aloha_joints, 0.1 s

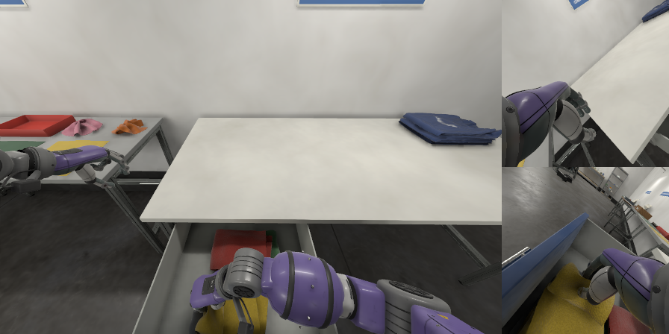R joints 60 20 -78 109 42 -61 -12, 287 106 709, -1 -3 -100, 0 100 -3, 6, tips 17 39 123, 23 60 125, 6 59 124, -10 43 56. L joints 94 89 -72 107 91 -32 -4, 522 379 963, 24 -9 -97, -91 33 -26, 32, tips 15 -23 124, 23 -70 126, 6 -71 125, -10 -40 66. Torso joints 400. Base. Head 0 40. Camera 182 0 1289, 76 0 -65, 0 -100 0
[1.637, 1.559, -1.249, 1.870, 1.586, -0.561, -0.070, 0.34, 0.015, -0.023, 0.124, 0.023, -0.070, 0.126, 0.006, -0.071, 0.125, -0.010, -0.040, 0.066, 1.041, 0.352, -1.353, 1.897, 0.732, -1.061, -0.209, 0.06, 0.017, 0.039, 0.123, 0.023, 0.060, 0.125, 0.006, 0.059, 0.124, -0.010, 0.043, 0.056, 0.400, 0.000, 0.000, 0.000, 0.001, 0.701]

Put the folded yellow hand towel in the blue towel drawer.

[1.637, 1.559, -1.249, 1.870, 1.587, -0.560, -0.071, 0.34, 0.015, -0.023, 0.124, 0.023, -0.070, 0.126, 0.006, -0.071, 0.125, -0.010, -0.040, 0.065, 1.031, 0.322, -1.362, 1.855, 0.715, -1.043, -0.215, 0.00, 0.017, 0.056, 0.116, 0.022, 0.049, 0.121, 0.006, 0.050, 0.120, -0.010, 0.043, 0.056, 0.400, 0.000, 0.000, 0.000, 0.001, 0.701]
